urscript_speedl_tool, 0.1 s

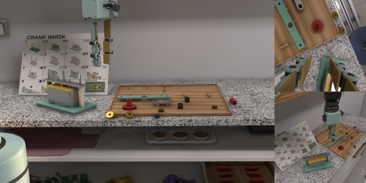R -149 290 1522, -2 100 1, -61 -1 -80, 48. Base. Camera 492, -1 27 96, 100 3 0

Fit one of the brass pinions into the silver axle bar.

speedl(in_tool([0.203, -0.098, 0.069, 0.00, 0.00, 0.00]), a=5)
rq_move(185)
set_base([0.000, 0.000, 0.00])
